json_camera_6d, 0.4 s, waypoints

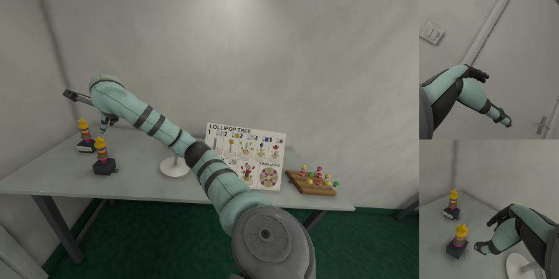R -362 -46 496, -56 71 43, -7 -56 83, 26, tips 13 12 104, 13 66 105, 5 37 62. L -423 330 -296, -47 -51 73, 72 26 64, 81, tips 13 10 103, 18 -89 104, 3 -89 105. Base. Head -58 23. Camera 518, 18 -86 -48
{"right": {"position": [-0.362, -0.046, 0.496], "rotation": [-0.824, -0.435, -0.363, -0.069, -0.559, 0.826], "gripper": 0.026, "thumb": [0.013, 0.012, 0.104], "index": [0.013, 0.066, 0.105], "middle": [0.005, 0.037, 0.062]}, "left": {"position": [-0.423, 0.330, -0.296], "rotation": [0.518, -0.821, -0.240, 0.718, 0.264, 0.644], "gripper": 0.081, "thumb": [0.013, 0.010, 0.103], "index": [0.018, -0.089, 0.104], "middle": [0.003, -0.089, 0.105]}, "base": [0.000, 0.000, 0.000], "head": [-1.008, 0.393]}

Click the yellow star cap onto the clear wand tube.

{"right": {"position": [-0.347, -0.043, 0.486], "rotation": [-0.828, -0.432, -0.358, -0.070, -0.554, 0.830], "gripper": 0.026, "thumb": [0.013, 0.013, 0.104], "index": [0.012, 0.066, 0.105], "middle": [0.005, 0.037, 0.062]}, "left": {"position": [-0.423, 0.330, -0.296], "rotation": [0.518, -0.821, -0.239, 0.717, 0.265, 0.644], "gripper": 0.081, "thumb": [0.013, 0.010, 0.103], "index": [0.018, -0.089, 0.104], "middle": [0.003, -0.089, 0.105]}, "base": [0.000, 0.000, 0.000], "head": [-1.006, 0.393]}
